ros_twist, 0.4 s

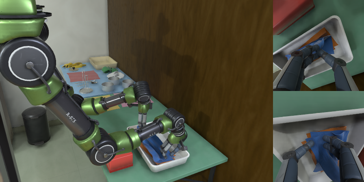R 620 -103 828, -21 17 -96, -98 -1 21, 22, tips 0 -20 145, 12 19 147, -12 19 146. L 554 61 915, 0 -1 -100, 58 81 -1, 0, tips 0 4 145, 12 -7 148, -12 -2 146. Base. Camera 125 -785 1523, 38 83 -40, 91 -40 3

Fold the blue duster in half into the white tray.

right_twist: {linear: {x: 0.000, y: 0.000, z: 0.000}, angular: {x: 0.00, y: 0.00, z: 0.00}}
right_gripper: {position: 0.023}
right_thumb: {thumb_x: 0.000, thumb_y: 0.000, thumb_z: 0.000}
right_index: {index_x: 0.000, index_y: 0.000, index_z: 0.000}
right_middle: {middle_x: 0.000, middle_y: 0.000, middle_z: 0.000}
left_twist: {linear: {x: 0.000, y: 0.001, z: 0.001}, angular: {x: 0.02, y: 0.00, z: 0.00}}
left_gripper: {position: 0.000}
left_thumb: {thumb_x: 0.000, thumb_y: 0.000, thumb_z: 0.000}
left_index: {index_x: 0.000, index_y: 0.000, index_z: 0.000}
left_middle: {middle_x: 0.000, middle_y: 0.000, middle_z: 0.000}
cmd_vel: {linear: {x: 0.000, y: 0.000}, angular: {z: 0.000}}
